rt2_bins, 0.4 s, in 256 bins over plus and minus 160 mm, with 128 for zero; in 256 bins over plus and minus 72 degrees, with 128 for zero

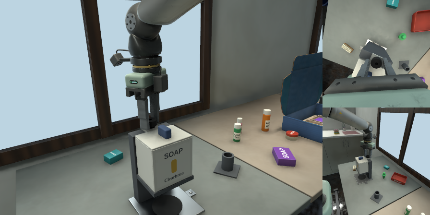R 474 112 217, 0 0 -100, 52 -86 0, 40. Camera 38 348 413, 81 -50 -31, -54 -84 -4

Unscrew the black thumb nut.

0 128 128 128 128 128 115 163
